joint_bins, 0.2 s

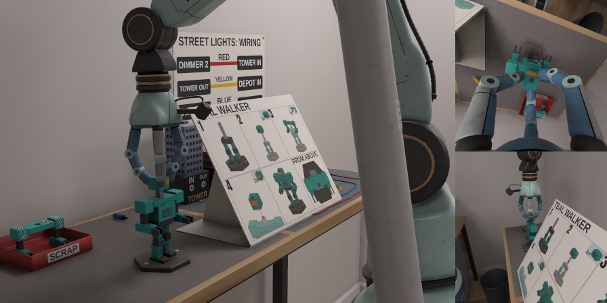R joints -17 2 113 -3 57 -60, 359 109 159, -3 0 -100, 21 98 -1, 27, tips 0 -20 146, 20 11 146, -19 11 146. Torso joints 224. Base. Camera -304 788 370, 59 -79 -17, -80 -60 -1

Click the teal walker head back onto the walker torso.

128 130 129 128 126 128 21 128 130 127 126 127 126 130 127 127 128 128 128 128
